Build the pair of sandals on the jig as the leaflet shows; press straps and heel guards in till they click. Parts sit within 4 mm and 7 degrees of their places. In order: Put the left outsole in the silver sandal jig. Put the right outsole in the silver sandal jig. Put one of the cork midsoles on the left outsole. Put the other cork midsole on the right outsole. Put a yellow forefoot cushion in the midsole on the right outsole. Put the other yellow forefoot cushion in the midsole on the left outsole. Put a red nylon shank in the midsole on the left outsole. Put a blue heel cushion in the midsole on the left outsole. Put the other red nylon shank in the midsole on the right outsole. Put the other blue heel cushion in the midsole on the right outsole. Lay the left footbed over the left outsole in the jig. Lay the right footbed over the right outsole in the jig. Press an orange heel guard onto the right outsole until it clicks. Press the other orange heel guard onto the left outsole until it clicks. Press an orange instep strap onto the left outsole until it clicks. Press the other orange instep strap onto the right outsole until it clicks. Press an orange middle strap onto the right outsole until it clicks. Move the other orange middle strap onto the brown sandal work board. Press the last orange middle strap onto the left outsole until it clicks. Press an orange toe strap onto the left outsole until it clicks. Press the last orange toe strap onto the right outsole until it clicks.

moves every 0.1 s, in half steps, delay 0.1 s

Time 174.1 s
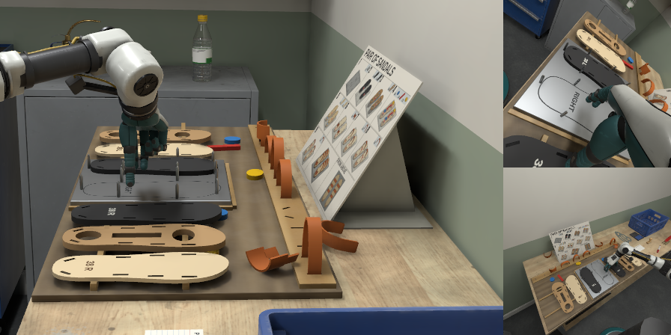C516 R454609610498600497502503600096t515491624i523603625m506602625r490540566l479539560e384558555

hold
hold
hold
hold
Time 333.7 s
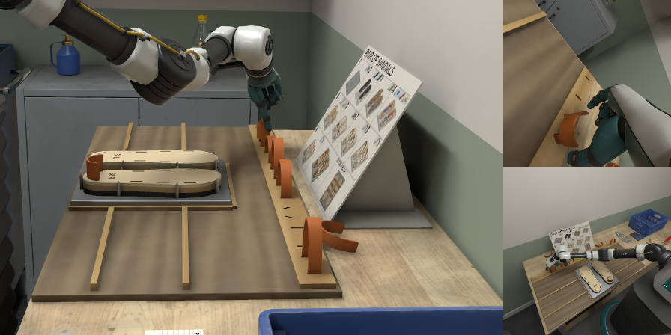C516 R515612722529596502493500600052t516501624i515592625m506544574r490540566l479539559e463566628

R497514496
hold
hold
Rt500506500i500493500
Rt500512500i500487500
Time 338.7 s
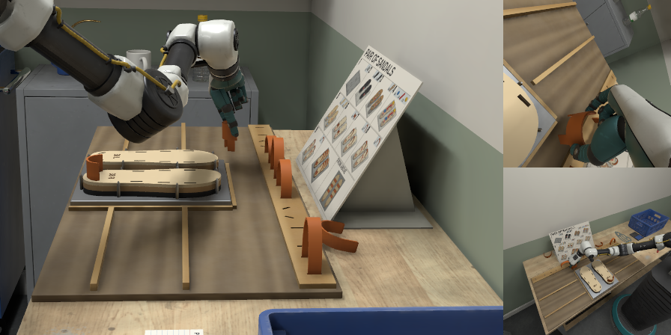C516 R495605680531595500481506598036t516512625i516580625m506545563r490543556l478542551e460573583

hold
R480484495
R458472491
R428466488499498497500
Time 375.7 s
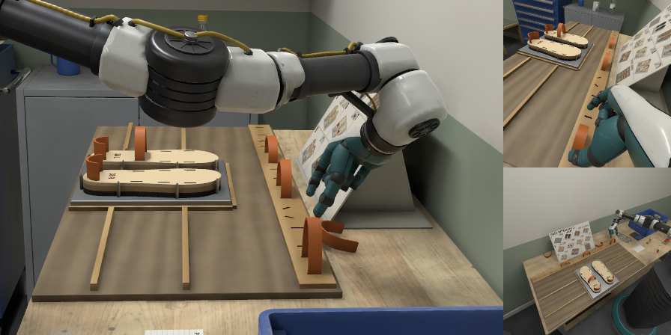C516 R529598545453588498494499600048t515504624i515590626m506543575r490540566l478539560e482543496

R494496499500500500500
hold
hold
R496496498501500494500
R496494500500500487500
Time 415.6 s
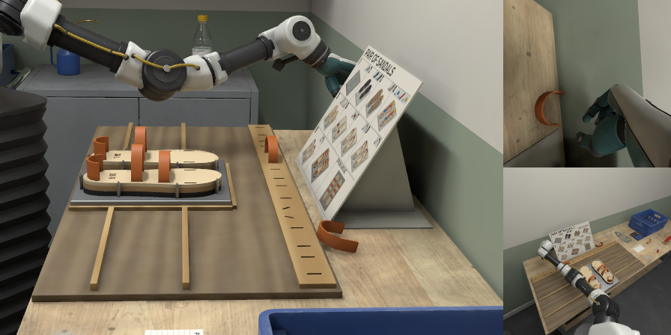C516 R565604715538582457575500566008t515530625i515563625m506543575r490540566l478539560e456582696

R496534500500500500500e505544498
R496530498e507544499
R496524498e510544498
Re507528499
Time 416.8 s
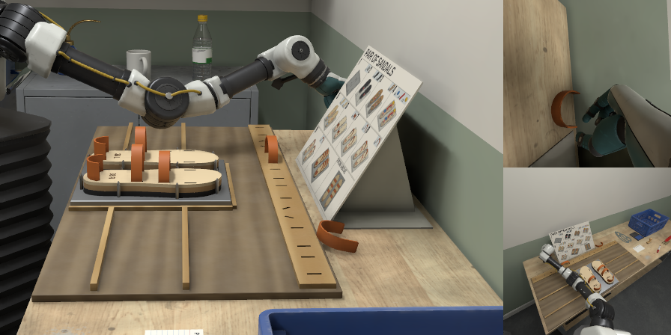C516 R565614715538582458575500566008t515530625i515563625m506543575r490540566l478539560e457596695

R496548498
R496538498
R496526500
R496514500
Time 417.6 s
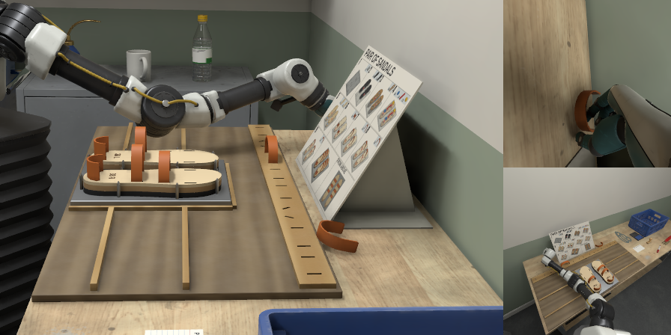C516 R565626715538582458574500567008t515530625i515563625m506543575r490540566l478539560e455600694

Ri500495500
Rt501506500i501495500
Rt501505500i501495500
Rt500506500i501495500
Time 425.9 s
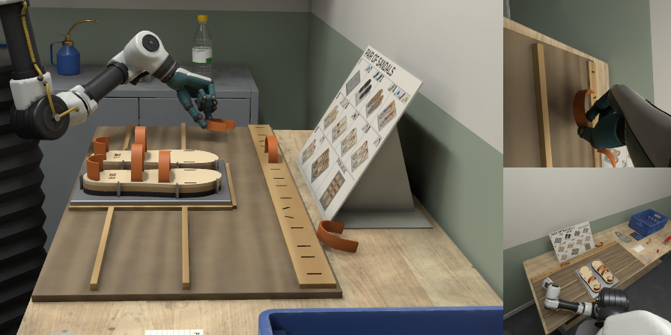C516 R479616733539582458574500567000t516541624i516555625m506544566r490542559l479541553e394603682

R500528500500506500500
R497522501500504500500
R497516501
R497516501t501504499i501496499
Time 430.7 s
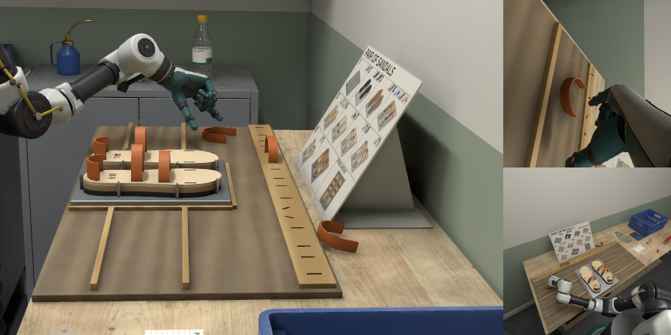C516 R479612722556576467550500586063t515494624i515600626m507543574r490540566l479539560e388597667

R501500507 B483495500
hold
hold
hold
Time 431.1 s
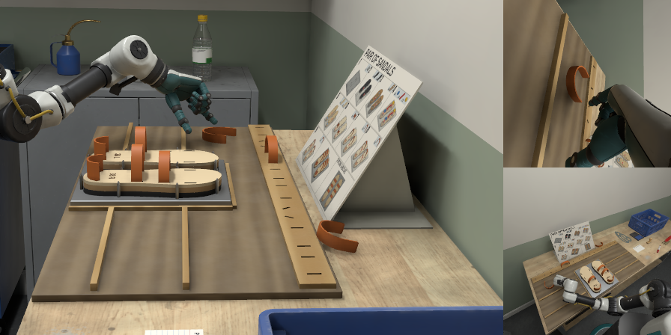C516 R477612716556576467550500586063t515494624i515600626m507543574r490540566l479539560e386597659

hold
hold
hold
hold
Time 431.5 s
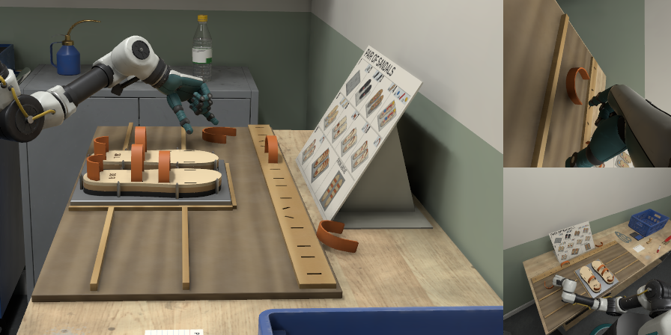C516 R478613716555576467550500586063t515494624i515600626m507543574r490540566l479539560e386597659

hold
hold
R507496528499492497500
R518494555497484492500
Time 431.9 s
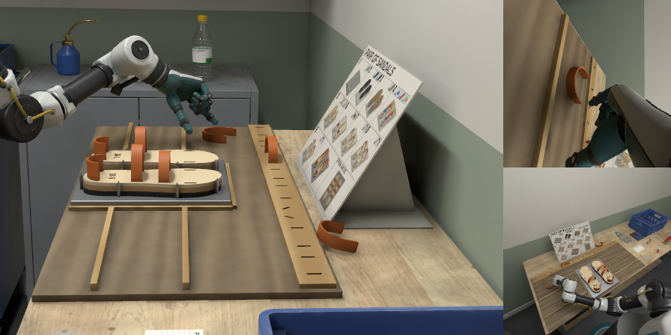C516 R478613716556576467550500586063t515494624i515600626m507543574r490540566l479539560e386597659

R527492584496476489500
R530490594495472487500
R527490586497474488500
R520492565498480490500
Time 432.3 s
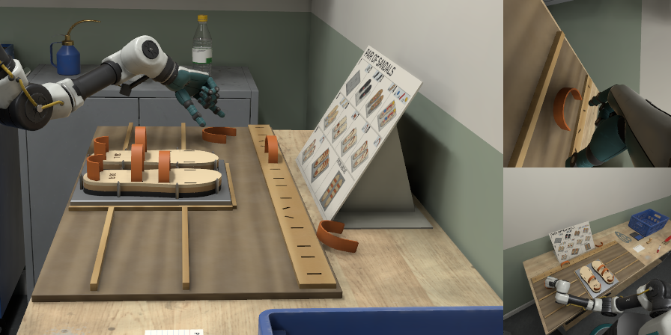C516 R483612732565571475536500593063t515494624i515600626m507543574r490540566l479539560e389593667

R510494536
hold
R497496501501498498500
hold
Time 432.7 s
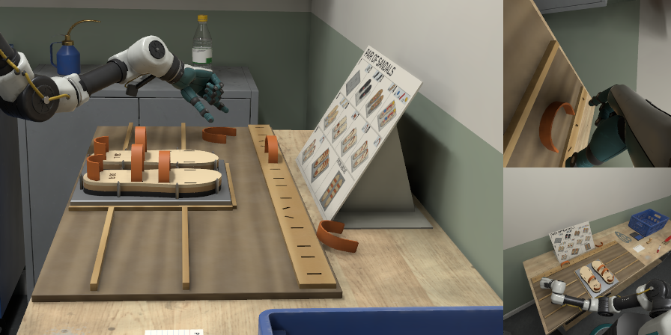C516 R486611739569569478530500595063t515494624i515600626m507543574r490540566l479539560e391589672

hold
R496520498
R495540496500498500500
R494552495
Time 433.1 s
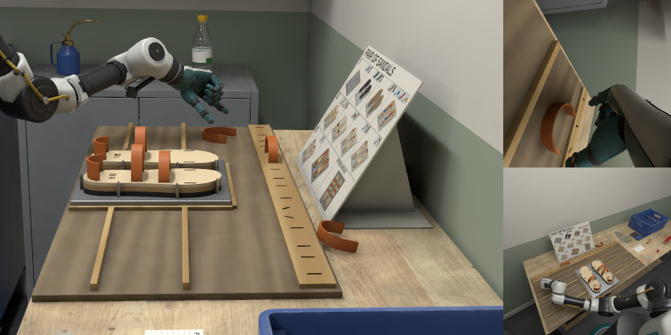C516 R486614739569569479530499596063t515494624i515600626m507543574r490540566l479539560e391590672

R496542498
R497532501
R498524499
R496514498
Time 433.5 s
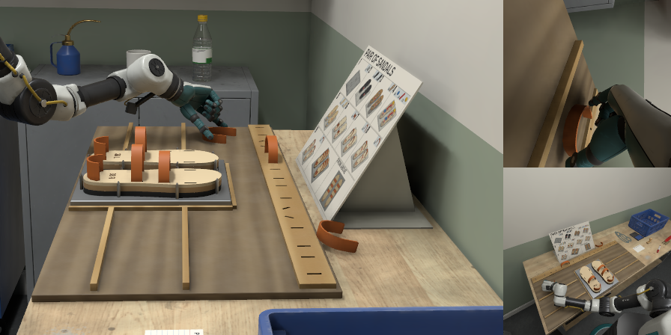C516 R485622739570569479529499596063t515494624i515600626m507543574r490540566l479539560e390591670

hold
hold
Rt500506500i500496500
Rt500512500i500490500
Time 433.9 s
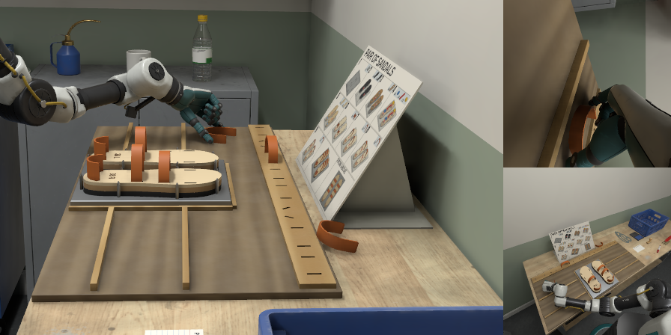C516 R485624739570569480529499596063t515494624i515600626m507543574r490540566l479539560e390591670

Rt499512500i500490500
Rt499510500i500490500
Rt500502500i500499500
Rt501509501i501492501m500500498r500501498l500500498
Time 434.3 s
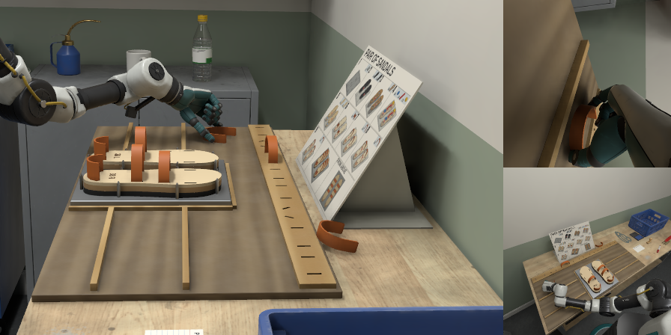C516 R485624739570569480529499596049t515503624i515592625m507543574r490540566l479539560e390591670

Rt501516500i501485501m500500497r500500497
Rt501517500i501483501m500500497l501500497
Rt501518499i501482500m500500497r500500497
Rm500500497r500500497l501500498
Rm500500497r500500497l500500498
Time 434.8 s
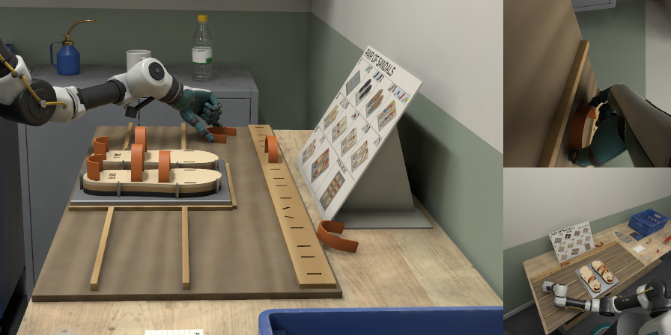C516 R485624739570569480529499596048t516504625i515591626m507543571r490540563l479539557e390591670

Rm500500497r500500497l500500498
hold
Rm500500497r500501497l500501498
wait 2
R497496496m500501498r499501499l500501498
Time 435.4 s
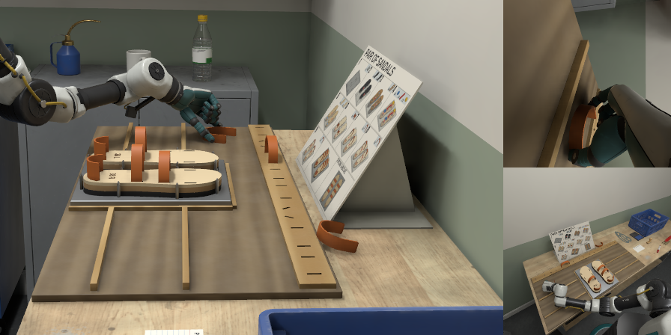C516 R485624739570569480529499596048t516504624i515591626m507543565r491540558l479540553e390591670

hold
hold
Rm500501499r500501499l500501499
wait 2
R496476498
R495458491501500503500
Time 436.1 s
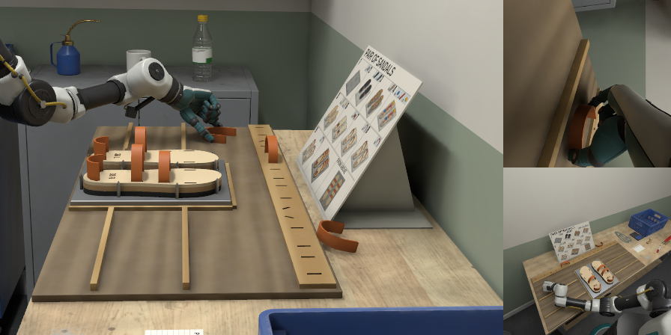C516 R485624738570569480529499596049t516504624i515591626m507545563r490542556l478542551e390591670

R491450472504498515500
R488456452505496527500
R484460437505494536500
R481462429504492542500
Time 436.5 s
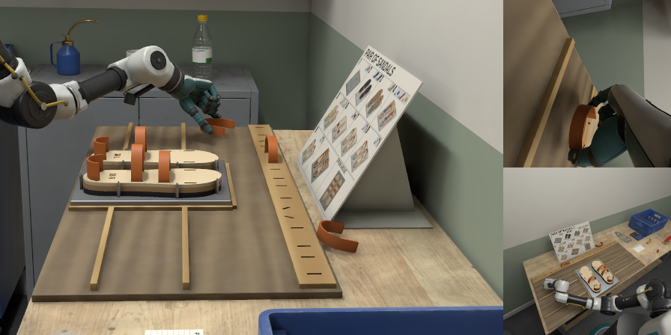C516 R484617734564575482528500596049t516504624i515591626m507545563r490542556l478542551e391592666

R478466425503492544500
R478470425505492545500
R478474425505492545500
R480474426505492545500
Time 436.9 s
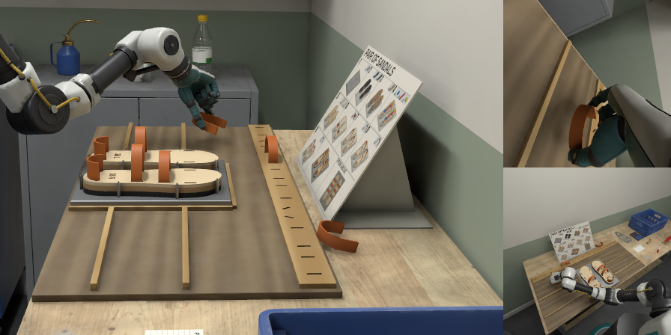C516 R480612720542590487522504597049t516504624i515591626m507545563r490542556l478542551e401592653

R481474424505492545500
R483476425505492545500
R482478422505494545500
R481480424505494545500
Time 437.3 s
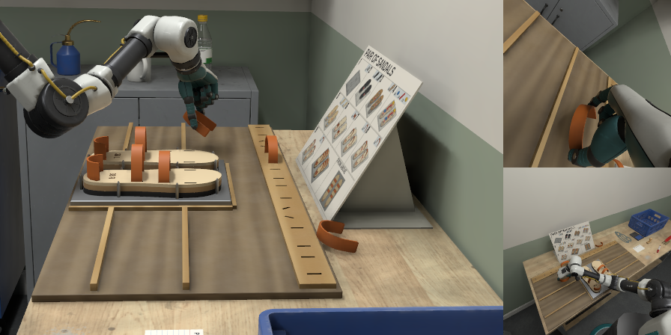C516 R476608706517598492515506599049t516504624i515591626m507545563r490542556l478542551e415585633

R480480426505494545500
R481482424507492545500
R481484424507492545500
R483486425505494545500
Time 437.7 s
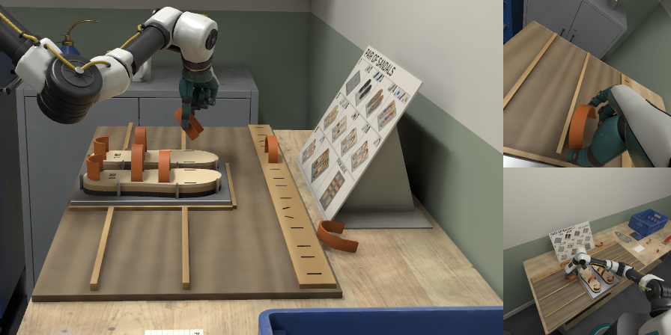C516 R471605692488599494508506599049t516504624i515591626m507545563r490542556l478542551e425571612

R484486428505494545500
R484488428505494545500
R482492427505494545500
R482494427505494545500
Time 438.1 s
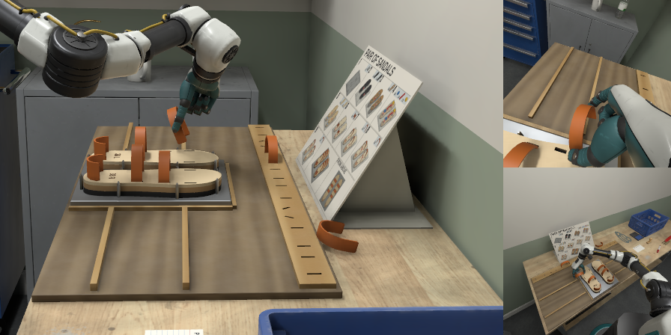C516 R467603678461592496501504600049t516504624i515591626m507545563r490542556l478542551e429557602

R484498432505494540500
R485502439505494536500
R488512456503496526500
R489518472500496518500
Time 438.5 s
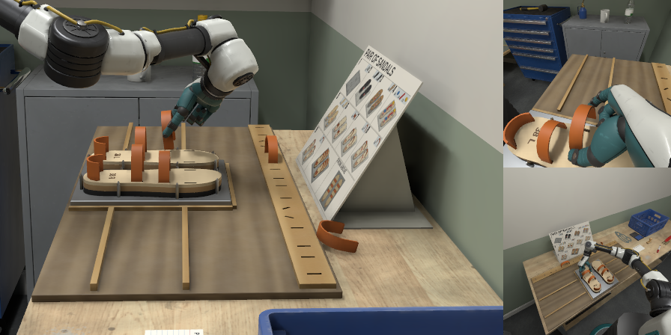C516 R464602665438579497496501600049t516504624i515591626m507545563r490542556l478542551e430554600

R493512488500498509500
R495504496
hold
hold
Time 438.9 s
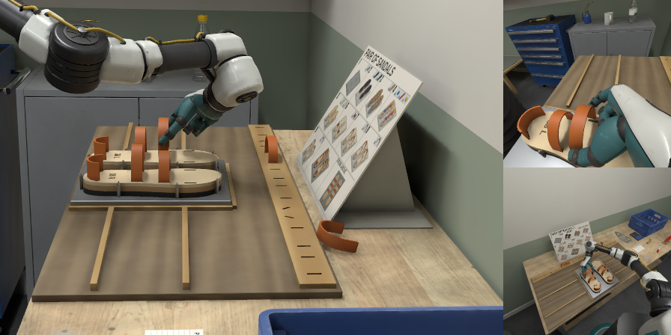C516 R462605661432573497495499600049t516504624i515591626m507545563r490542556l478542551e430556602

hold
R499498502
R502500501500498500500
R503502499
R500504500500498500500
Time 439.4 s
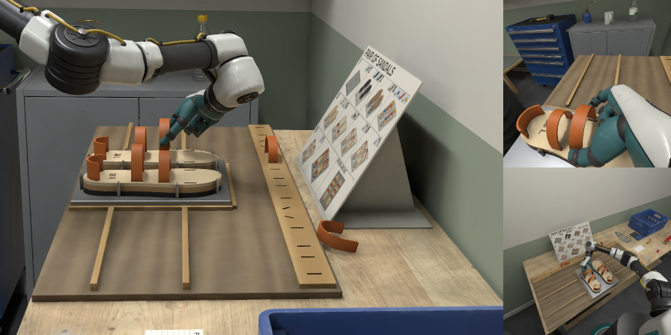C516 R463605661432573496494499600049t516504624i515591626m507545563r490542556l478542551e430557603

hold
hold
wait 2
R496498498
R496500498
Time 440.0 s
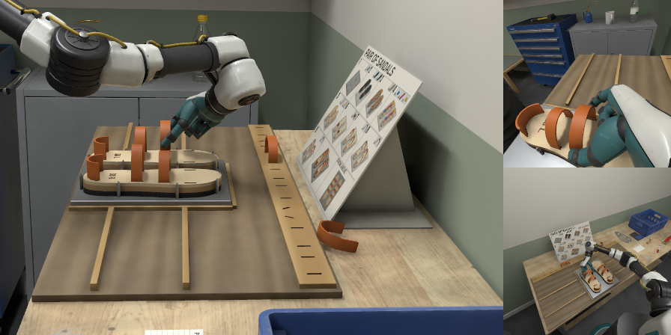C516 R463606661432573496494499600049t516504624i515591626m507545563r490542556l478542551e430558604

R496502498
R497502501
R497504501
R497504501
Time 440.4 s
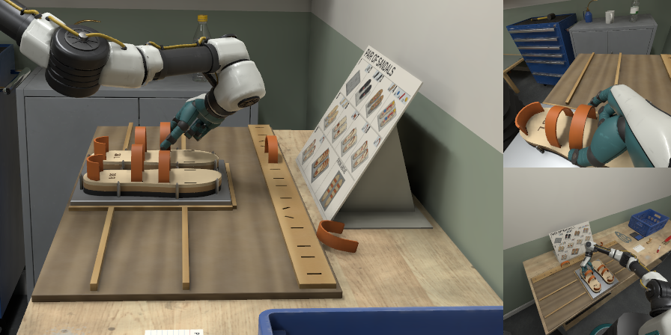C516 R463607661432573496494499600049t516504624i515591626m507545563r490542556l478542551e429558604

R498506499
R498508499
R497510501
R497510501
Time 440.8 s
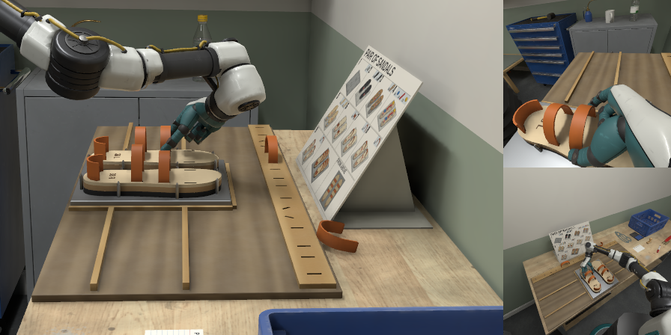C516 R463609661432573496494499600049t516504624i515591626m507545563r490542556l478542551e429560605

R497508501
R496508500
R496508500
R496506500
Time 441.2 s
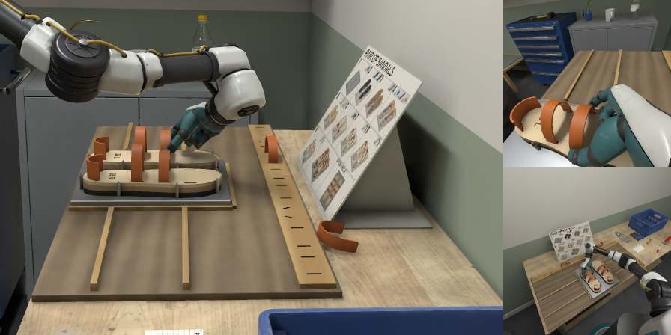C516 R463612661432573496494499600049t516504624i515591626m507545563r490542556l478542551e429561606

R497500501
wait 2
R497500501t500527498i501473498m500500501r500501500l500500501
R497504501t502540493i503460494
R497508501t502541493i503459494
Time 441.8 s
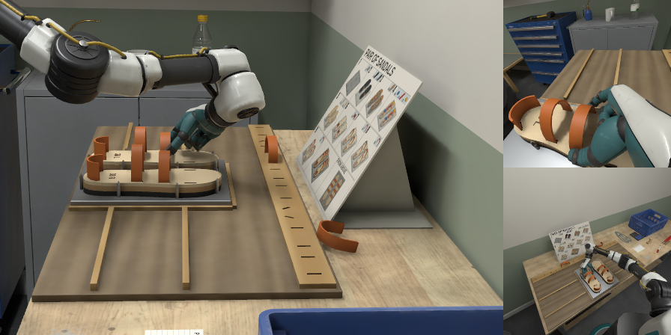C516 R463612661432573496494499600049t516504624i515591626m507545563r490542556l478542551e429562607

R497512501t502543492i503458493
R496516500i502458492m500500499l501500500
R496520500t500542492
R496524500
